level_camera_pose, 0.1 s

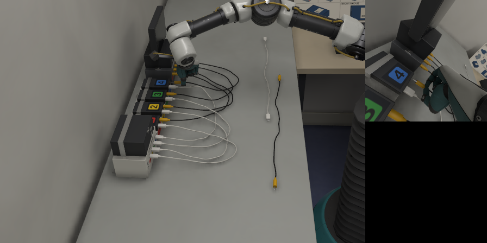R -70 926 1408, -4 100 0, 9 0 100, 0, tips 18 41 106, 19 55 109, 6 45 63, -10 43 56, -22 41 51. Base. Camera 1815, -5 62 79, 100 8 0
R482731602496600500509500600000t500500500i500500500m500500500r500500500l500500500 B500500500

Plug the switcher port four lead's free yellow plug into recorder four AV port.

R482732602496600500509500600001t506528475i508472474
